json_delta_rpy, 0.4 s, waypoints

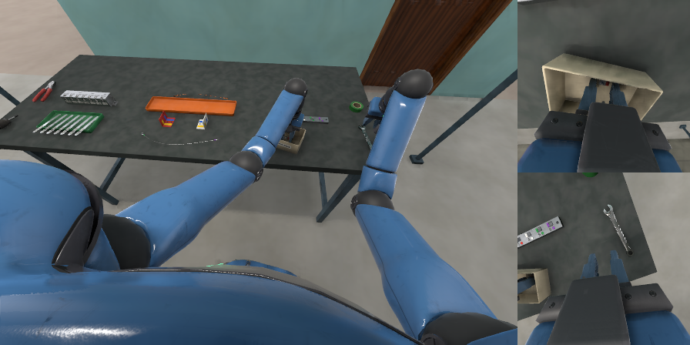R 706 -253 142, 44 -3 -90, -6 -100 0, 26. L 678 37 18, -1 0 -100, -13 -99 0, 27. Camera 99 17 616, 53 13 -84, 24 -97 0

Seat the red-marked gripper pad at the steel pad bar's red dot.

{"right": {"position": {"x": 0.5, "y": 0.5, "z": -0.6}, "rotation": {"roll": 0.0, "pitch": -0.2, "yaw": 0.3}}, "left": {"position": {"x": 1.7, "y": 0.1, "z": 0.9}, "rotation": {"roll": -0.3, "pitch": -4.5, "yaw": 0.0}, "grip": 0.28}}
